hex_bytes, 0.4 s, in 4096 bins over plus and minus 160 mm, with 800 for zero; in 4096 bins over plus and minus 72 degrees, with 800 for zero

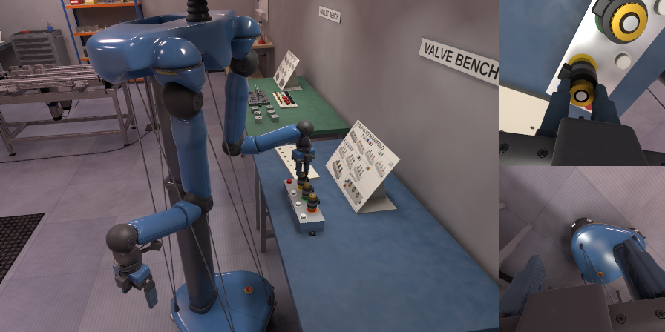R -346 807 626, 0 100 0, -87 0 49, 94. L 216 817 1278, 0 100 0, -90 0 -43, 28. Base. Camera 959, -2 52 86, 100 3 0

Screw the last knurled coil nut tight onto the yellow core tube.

8008008008008008000008037F78048087F2CFAFFF800800800
